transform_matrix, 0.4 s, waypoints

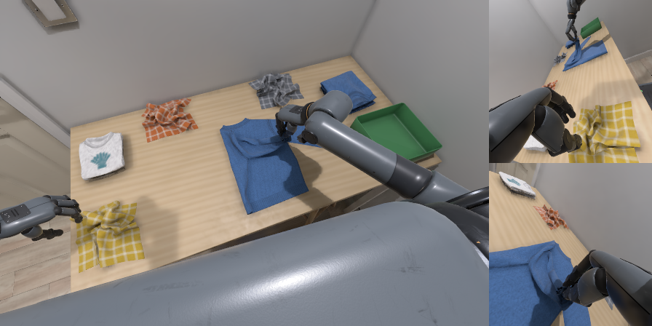R 489 -256 127, 0 -1 -100, 90 44 -1, 0, tips 15 39 124, 24 53 126, 6 53 126, -13 48 121. L 348 390 161, -1 -1 -100, -58 82 0, 32, tips 17 -23 124, 26 -71 125, 6 -71 125, -15 -71 121. Base. Camera 111 -17 740, 44 -12 -89, -26 -96 0
right matrix: -0.444 0.896 -0.001 0.489 0.896 0.444 -0.011 -0.256 -0.010 -0.006 -1.000 0.127; gripper: 0.000; thumb: 0.015 0.039 0.124; index: 0.024 0.053 0.126; middle: 0.006 0.053 0.126; ring: -0.013 0.048 0.121
left matrix: -0.818 -0.576 -0.005 0.348 -0.576 0.818 -0.005 0.390 0.007 -0.001 -1.000 0.161; gripper: 0.032; thumb: 0.017 -0.023 0.124; index: 0.026 -0.071 0.125; middle: 0.006 -0.071 0.125; ring: -0.015 -0.071 0.121
base: 0.000 0.000 0.000

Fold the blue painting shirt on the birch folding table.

right matrix: -0.597 0.802 -0.004 0.471 0.802 0.597 -0.004 -0.232 -0.001 -0.006 -1.000 0.135; thumb: 0.021 0.071 0.110; index: 0.023 0.034 0.117; middle: 0.006 0.042 0.120; ring: -0.012 0.048 0.121
left thumb: 0.016 -0.022 0.124; index: 0.025 -0.071 0.125; middle: 0.006 -0.070 0.124; ring: -0.015 -0.072 0.121
